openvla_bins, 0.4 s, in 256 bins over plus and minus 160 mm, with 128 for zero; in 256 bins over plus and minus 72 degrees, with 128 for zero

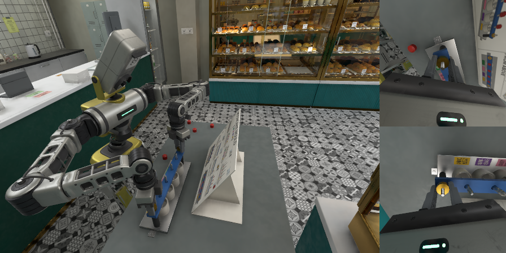R -127 275 648, 6 85 52, -3 -52 85, 29. L -48 105 920, 5 85 52, 68 35 -65, 28. Base. Camera 1529, -6 -85 -52

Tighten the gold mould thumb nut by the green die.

128 128 128 133 199 171 35 128 128 128 133 198 171 33 128 128 128
